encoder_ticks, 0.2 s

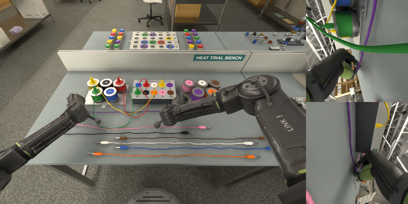R joints 81 15 -126 88 24 -89 72, 545 -181 11, 21 -76 -61, 98 21 6, 0, tips 12 36 124, 16 58 126, 7 43 66, -10 41 58, -22 41 53. L joints 29 47 -48 91 -11 -69 26, 546 432 14, 13 78 -62, -99 11 -6, 0, tips 0 -41 121, 19 -52 124, 6 -45 63, -10 -43 56, -22 -42 51. Torso joints 426. Base. Head 0 50. Camera 99 2 591, 64 0 -77, 0 -100 0
2966,2217,610,3053,2325,1033,2865,0,12,36,124,16,58,126,7,43,66,-10,41,58,-22,41,53,2380,2581,1501,3087,1918,1263,2348,0,0,-41,121,19,-52,124,6,-45,63,-10,-43,56,-22,-42,51,426,0,0,2048,2047,2617

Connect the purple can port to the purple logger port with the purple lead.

2966,2219,609,3053,2327,1036,2863,0,19,58,116,20,36,117,7,43,65,-10,41,56,-21,41,51,2380,2581,1501,3087,1919,1262,2347,0,16,-57,116,20,-37,117,6,-45,63,-10,-43,56,-21,-41,51,426,0,0,2048,2047,2617
